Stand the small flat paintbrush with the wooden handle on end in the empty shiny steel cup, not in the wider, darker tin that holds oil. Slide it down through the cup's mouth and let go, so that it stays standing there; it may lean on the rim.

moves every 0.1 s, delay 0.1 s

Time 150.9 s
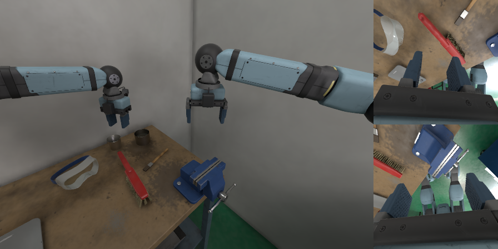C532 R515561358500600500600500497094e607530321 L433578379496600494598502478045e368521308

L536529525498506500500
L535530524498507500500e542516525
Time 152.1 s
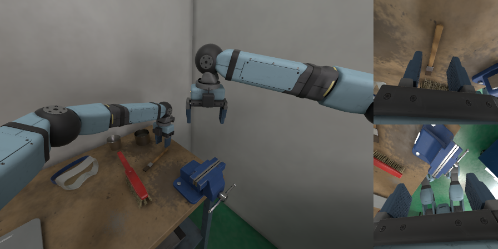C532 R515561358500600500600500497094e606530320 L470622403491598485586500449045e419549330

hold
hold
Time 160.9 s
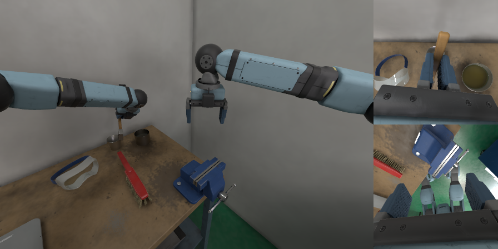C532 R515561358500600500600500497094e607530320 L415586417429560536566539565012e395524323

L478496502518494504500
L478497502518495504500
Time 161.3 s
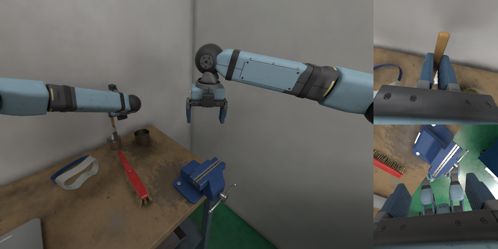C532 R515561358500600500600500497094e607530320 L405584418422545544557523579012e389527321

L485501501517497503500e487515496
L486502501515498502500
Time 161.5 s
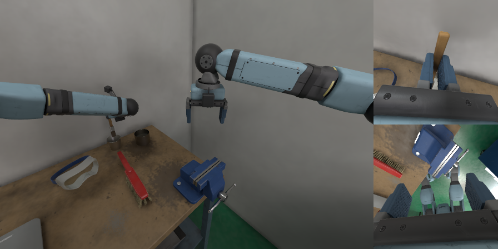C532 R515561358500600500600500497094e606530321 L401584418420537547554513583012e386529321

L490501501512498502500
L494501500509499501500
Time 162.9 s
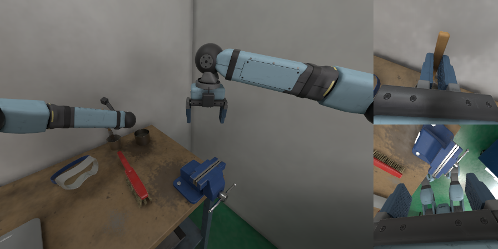C532 R515561358500600500600500497094e607530320 L396595419418526551552500585012e384538321

L496519502
L496514503
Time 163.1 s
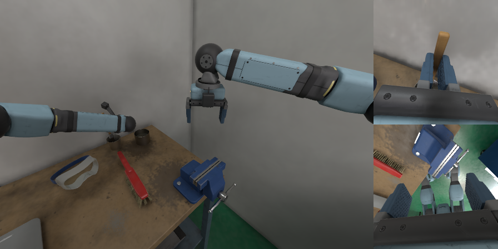C532 R515561358500600500600500497094e606530321 L395600420418526551552500585012e385542321

L498508502
L499504501
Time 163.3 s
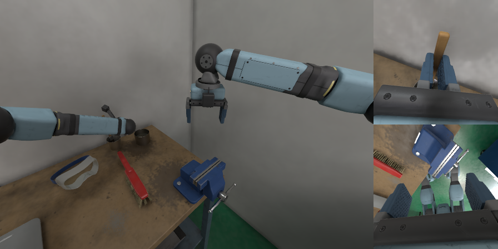C532 R515561358500600500600500497094e607530320 L394604420418526551553500585012e386544322

hold
L499501500
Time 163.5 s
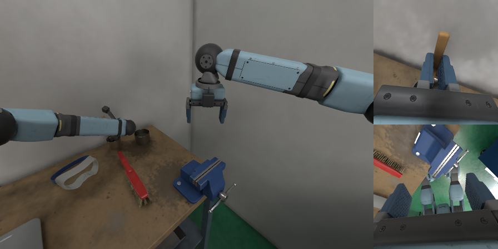C532 R515561358500600500600500497094e606530320 L394604421418526551553500585012e386545322

hold
hold
L500501500500499500533
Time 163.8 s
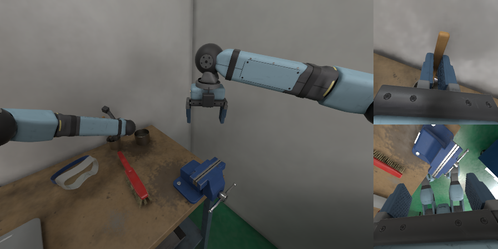C532 R515561358500600500600500497094e606530321 L394604421418526551553500585012e386545322

hold
hold
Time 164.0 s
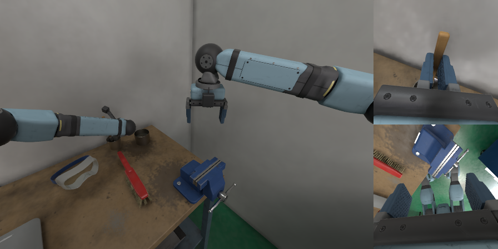C532 R515561358500600500600500497094e606530321 L394605421418526550552500585022e386545322

hold
hold
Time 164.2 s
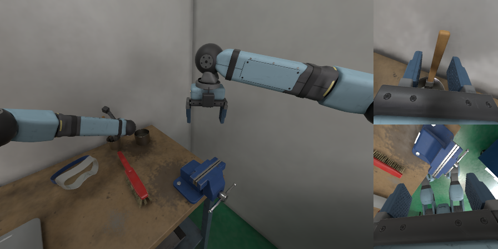C532 R515561358500600500600500497094e606530320 L394605421418526550552500586045e386545322

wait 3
L510497494
Re500500500 L521493487e501490501
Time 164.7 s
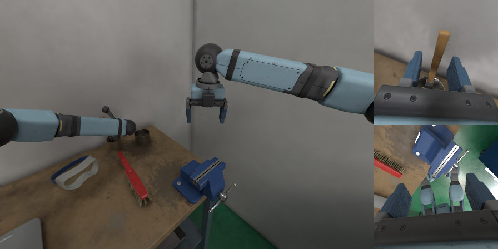C532 R515561358500600500600500497094e607530320 L394605421418526550552500586045e386545322

L530487481e502485500
L534482479e504484501
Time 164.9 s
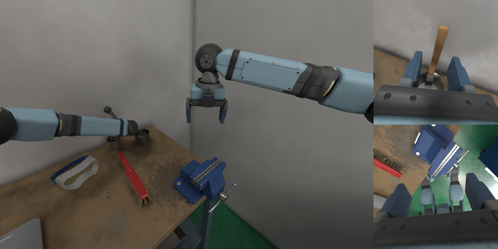C532 R515561358500600500600500497094e607530320 L398603418418527550552500585045e387543322

L534479479500500500500
L530477481
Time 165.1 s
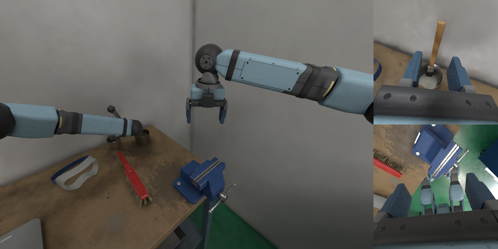C532 R515561358500600500600500497094e606530321 L406599413418526550552500585045e387539322

L524478486
L517483490
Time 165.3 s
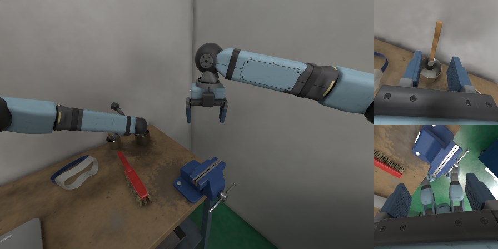C532 R515560358500600500600500497094e606530320 L412594409418526551552500585045e387536322

L509490495
hold
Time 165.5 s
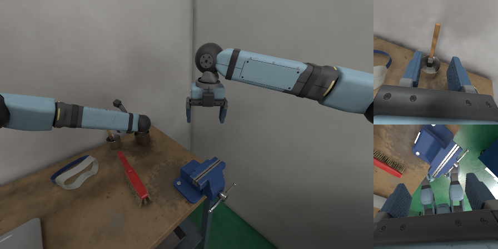C532 R515560358500600500600500497094e606530321 L416591407418526551552500585045e388534322

hold
hold
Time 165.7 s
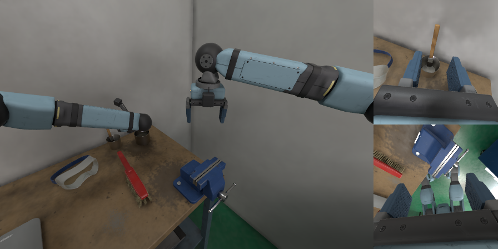C532 R515560358500600500600500497094e606530321 L417589406418526550552500585045e388534322

hold
hold
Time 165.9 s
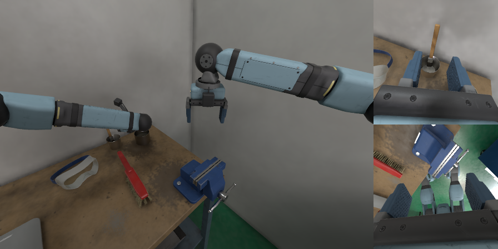C532 R515561358500600500600500497094e606530320 L417589406418526550552500585045e388534322

hold
hold
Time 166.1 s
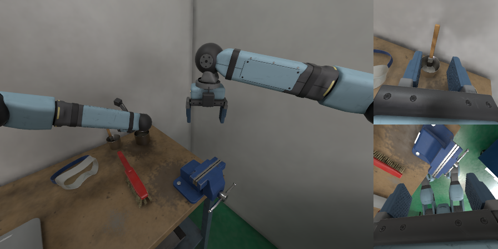C532 R515560358500600500600500497094e606530321 L417589406418526550552500585045e388534322

hold
hold
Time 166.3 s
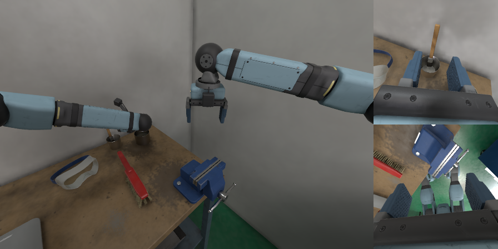C532 R515561358500600500600500497094e606530320 L417589406418526550552500585045e388534322

done
